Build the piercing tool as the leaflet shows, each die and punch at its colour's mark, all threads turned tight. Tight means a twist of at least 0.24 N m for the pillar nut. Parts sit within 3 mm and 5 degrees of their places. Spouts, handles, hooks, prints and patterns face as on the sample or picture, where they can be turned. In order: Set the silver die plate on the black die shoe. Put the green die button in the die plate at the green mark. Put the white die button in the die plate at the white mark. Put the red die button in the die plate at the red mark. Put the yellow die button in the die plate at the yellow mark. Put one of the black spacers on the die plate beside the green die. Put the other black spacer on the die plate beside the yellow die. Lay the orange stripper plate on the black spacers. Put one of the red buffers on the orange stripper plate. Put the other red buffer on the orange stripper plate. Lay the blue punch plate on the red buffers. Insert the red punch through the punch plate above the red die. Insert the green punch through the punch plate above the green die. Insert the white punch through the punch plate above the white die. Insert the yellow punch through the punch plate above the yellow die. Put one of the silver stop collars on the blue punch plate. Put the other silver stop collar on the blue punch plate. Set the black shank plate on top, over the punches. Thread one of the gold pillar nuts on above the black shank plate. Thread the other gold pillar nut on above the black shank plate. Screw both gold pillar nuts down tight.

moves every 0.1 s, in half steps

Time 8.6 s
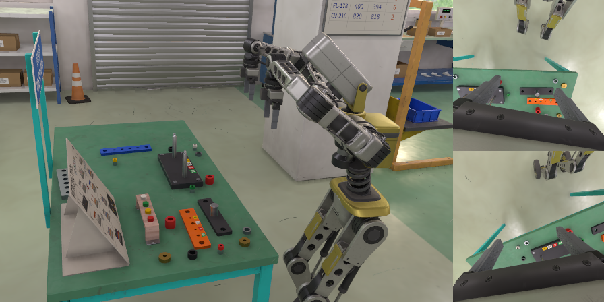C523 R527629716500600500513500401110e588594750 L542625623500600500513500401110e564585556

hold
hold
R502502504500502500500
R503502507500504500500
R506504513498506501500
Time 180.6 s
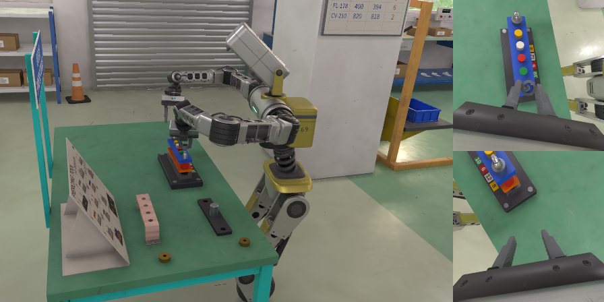C523 R441675742499593464400500502052e507627792 L463667656501587550600500498029e500614567

hold
hold
L499510498
L499522498
L500528500
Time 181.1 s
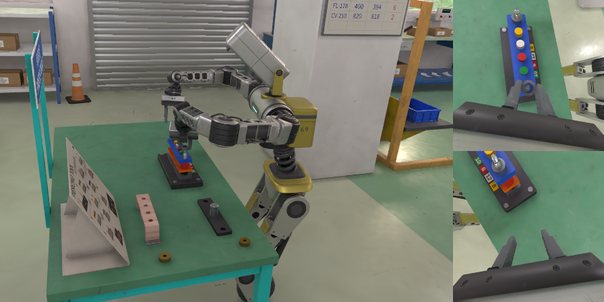C523 R441675742499593464400500502052e507627792 L463669656501587550600500498029e500615567

L500526500
L500526500
L500530500
L500528500
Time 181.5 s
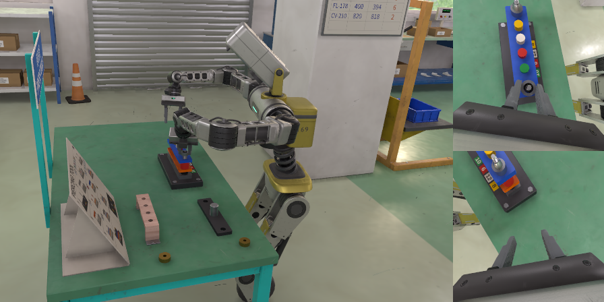C523 R441675742499593464400500502052e507627792 L463674656501587550600500498029e499618567

L500524500
L500512500
L500504500
hold
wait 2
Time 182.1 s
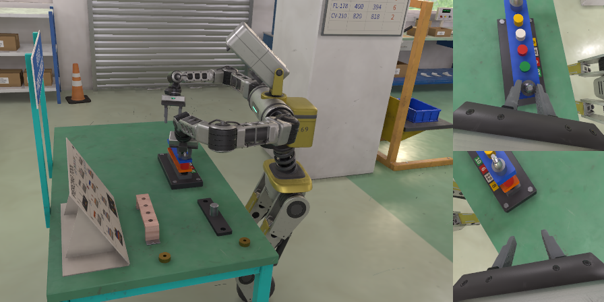C523 R441675742499593464400500502052e507627792 L463678656501587550600500498029e499620567

L500502500499500498512
hold
hold
hold
L500490500
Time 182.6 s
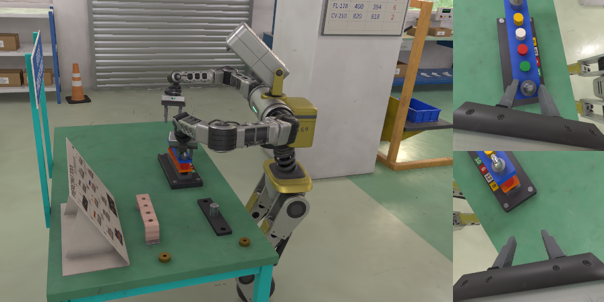C523 R441675742499593464400500502052e507627792 L463678656501587550600499498041e499620567

L500474500
L506460488498498501500
L515454466494494501500
L530472437487490500500e543466464
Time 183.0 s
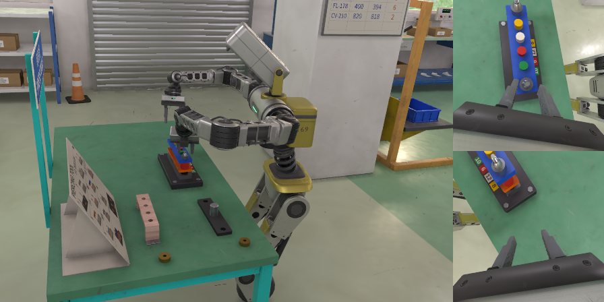C523 R441675742499593464400500502052e507627792 L464672654501587549600500499041e501616565

L543508409479486499500
L553536393474482497532
L555546387474482497500
L555544387474482497500
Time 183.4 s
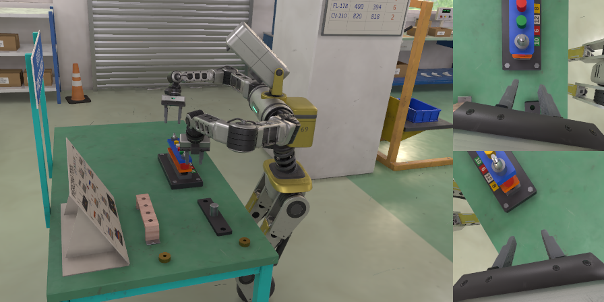C523 R441675742499593464400500502052e507626792 L475676631496595532599500512041e516614553

L557544386473482495500e580508455
L557542386472482493500
L555542387472482493500
L554546390474482492500
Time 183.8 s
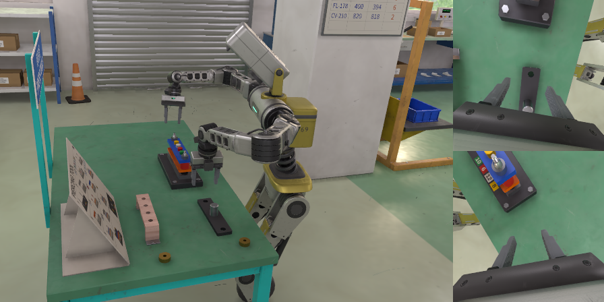C523 R441675742499593464400500502052e507627792 L487685607497599513597500526073e533618544

L553550397477482493500
L540550421481486493500
L521544457
L507532483495498498500
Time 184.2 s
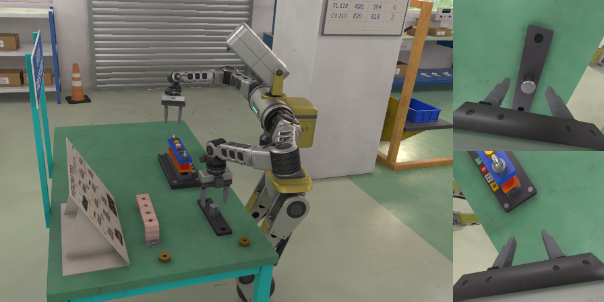C523 R441675742499593464400500502052e507627792 L496695591500600501594500535073e546624541

hold
hold
hold
hold
hold
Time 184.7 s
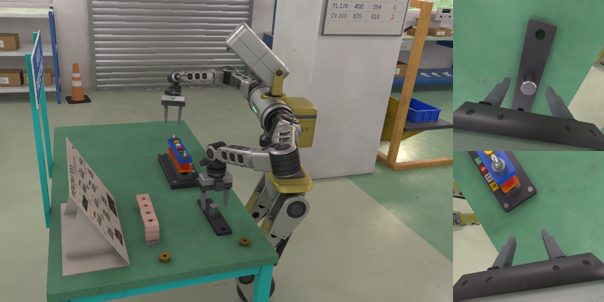C523 R441675742499593464400500502052e507627792 L496697590500600500593500536073e546624541

L500512500
L500524500
L500534500
L500540500
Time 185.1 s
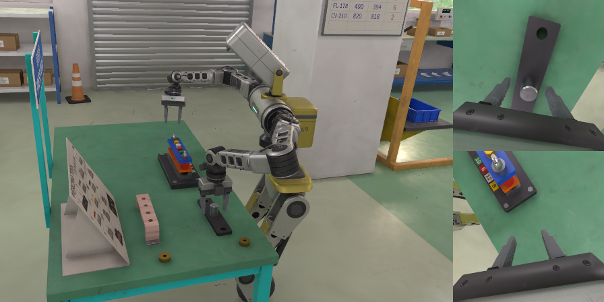C523 R441675742499593464400500502052e507627792 L496702590500600500593500536073e544625541

L500536500
L500526500
L500512500
hold
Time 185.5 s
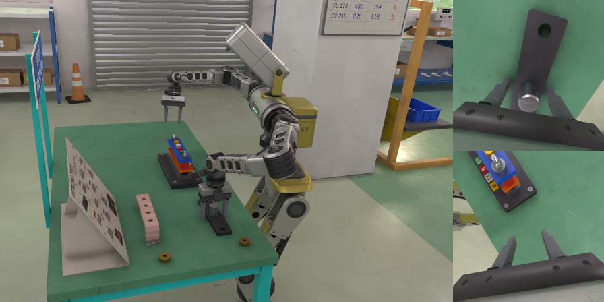C523 R441675742499593464400500502052e507627792 L496707590500600500593500536073e542626542

L500500500
L500500500500500500460
L500500500500500500460
L500500500500500500460
L500500500500500500490
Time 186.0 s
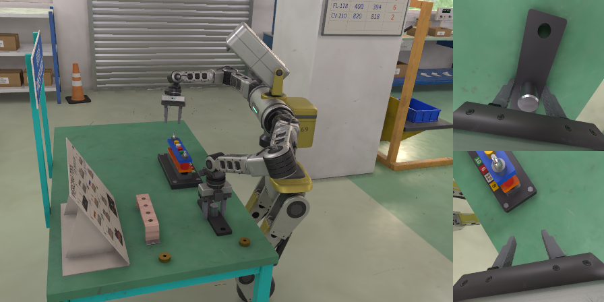C523 R441675742499593464400500502052e507627792 L496707590500600500593500536054e542626542

L500500500500500500490
L500500500500500500490
hold
hold
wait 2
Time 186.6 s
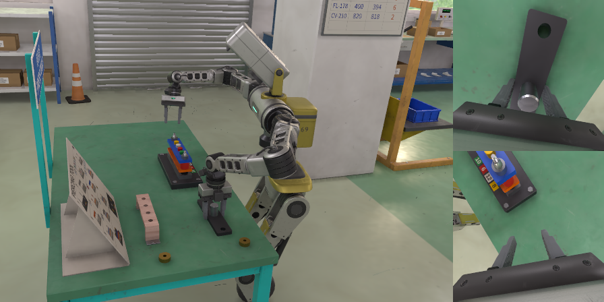C523 R441675742499593464400500502052e507627792 L496707590500600500593500536054e542626542

L498484501
L495464507
L482432531
L474402557
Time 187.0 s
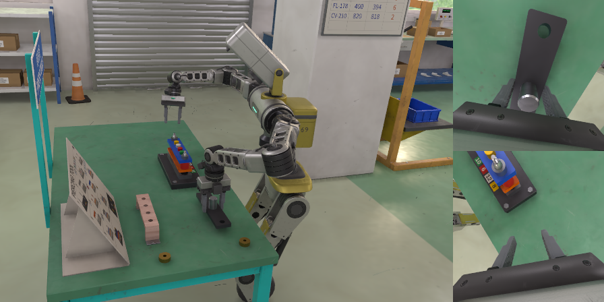C523 R441675742499593464400500502052e507627792 L494699594501600500593499536054e541625542

L466398576
L459408586
L457414591500502500500
L457414591
